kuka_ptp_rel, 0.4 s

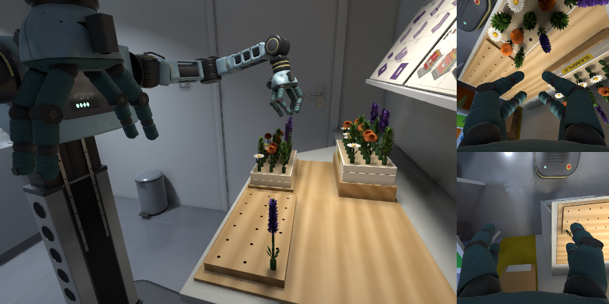R joints 138 55 -124 107 -64 90 135, 438 -250 347, 0 0 -100, 0 100 0, 112, tips 19 -66 131, 19 66 131, -19 66 131, -19 -66 131. L joints 78 72 -66 88 93 -87 -115, 527 403 276, 23 -19 -95, 63 77 0, 26, tips 19 21 131, 19 -21 131, -19 -18 130, -19 18 130. Torso joints 728. Base. Camera 685 -422 413, -41 85 -32, 91 42 -6

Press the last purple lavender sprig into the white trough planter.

R: PTP_REL {A1 0.05, A2 0.04, A3 0.01, A4 0.09, A5 0.00, A6 0.01, A7 0.06}
L: PTP_REL {A1 0.45, A2 -9.72, A3 -0.05, A4 5.08, A5 -4.49, A6 -0.48, A7 14.00}
L: GRIP(27.3)
L: SET_thumb({thumb_x 0.0, thumb_y 0.3, thumb_z -1.0})
L: SET_index({index_x 0.0, index_y -1.0, index_z 0.1})
L: SET_middle({middle_x 0.0, middle_y -0.7, middle_z 1.2})
L: SET_ring({ring_x 0.0, ring_y 0.4, ring_z 0.9})
